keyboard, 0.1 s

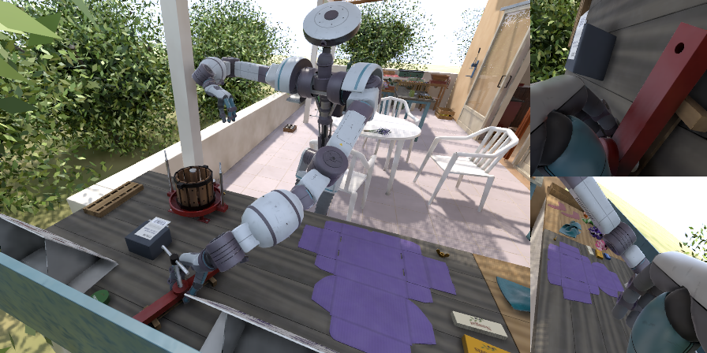R -169 341 1161, 19 95 -23, 62 -30 -73, 48, tips 21 24 153, 30 92 154, 6 93 155. L -238 705 491, -37 86 -35, 68 0 -73, 41, tips 22 -27 153, 30 -87 155, 6 -88 154. Base. Camera 743, 2 49 87, 100 -4 0

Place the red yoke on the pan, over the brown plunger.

L> x7 thumb 0 -1 0 index 0 2 0 middle 0 1 0
